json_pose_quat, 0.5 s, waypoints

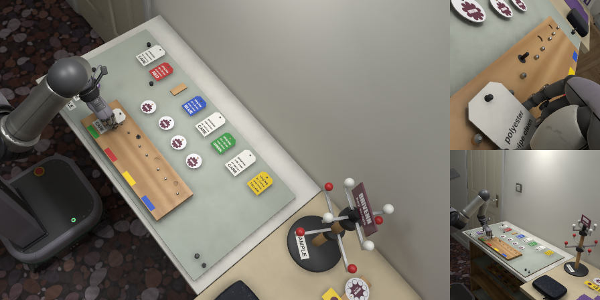R 360 -145 44, 7 -1 -100, 0 -100 1, 34, tips 12 7 104, 12 71 105, 5 37 60, -8 34 53. Base. Camera 117 -827 1314, 35 26 -90, 76 -64 11
{"arm": {"position": [0.360, -0.145, 0.044], "rotation": [0.004, 0.999, -0.002, 0.037], "gripper": 0.034, "thumb": [0.012, 0.007, 0.104], "index": [0.012, 0.071, 0.105], "middle": [0.005, 0.037, 0.060], "ring": [-0.008, 0.034, 0.053]}, "base": [0.000, 0.000, 0.000]}

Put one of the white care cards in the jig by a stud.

{"arm": {"position": [0.359, -0.145, 0.053], "gripper": 0.042, "thumb": [0.012, 0.002, 0.104], "index": [0.012, 0.077, 0.105]}}
